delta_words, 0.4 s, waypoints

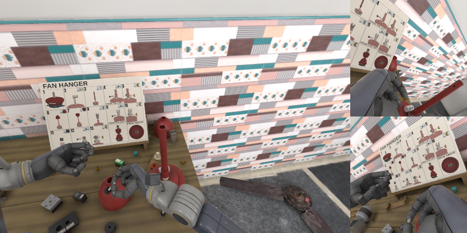R -187 438 259, -93 35 -15, -17 -3 99, 0, tips 18 36 106, 19 53 108, 7 45 63, -10 42 56, -22 42 51. L -245 376 301, 98 20 -5, -3 -7 -100, 20, tips 16 -22 106, 17 -70 108, 6 -43 74, -10 -40 66, -21 -39 60. Base. Head 0 36. Camera 1378, 0 59 81, 100 0 0

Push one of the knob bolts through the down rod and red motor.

R left 3 up 76 away 34 tipnear 7 cw 9 tipleft 22 open 1t500506498i501495497m500499500r500500500l501500501 L left 1 up 2 near 3 tipright 1 close 3t501497500i500501500m500500500r500500499l501500500 B500500500 E501503
